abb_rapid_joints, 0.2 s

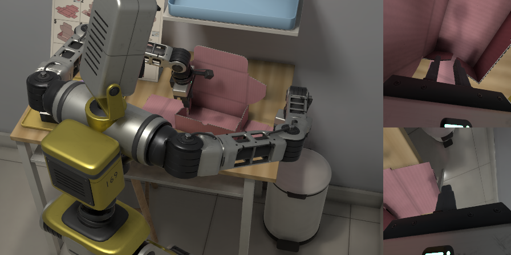R joints 72 37 -89 58 83 -75 13, 548 -302 13, -1 0 -100, 16 -99 0, 0. L joints 81 21 -97 88 69 -76 -2, 500 59 75, 23 1 -97, -93 -28 -22, 30. Torso joints 375. Base. Camera -767 -771 1457, 59 38 -71, 53 -85 -1
T_ROB_R: MoveAbsJ [71.8,37.3,-88.5,58.3,82.9,-74.7,12.8], vmax, fine, tool0;
T_ROB_R: g_MoveTo 0.0;
T_ROB_L: MoveAbsJ [81.2,21.4,-97.1,88.4,69.2,-75.6,-2.3], vmax, fine, tool0;
T_ROB_L: g_MoveTo 30.3;
Set_torso [375.3];
Set_base [0.0,0.0,0.0];

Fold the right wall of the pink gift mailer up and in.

T_ROB_R: MoveAbsJ [72.1,37.0,-90.0,59.4,83.9,-73.5,14.1], vmax, fine, tool0;
T_ROB_L: MoveAbsJ [80.2,21.6,-97.7,87.7,69.3,-75.0,-3.0], vmax, fine, tool0;
T_ROB_L: g_MoveTo 31.2;
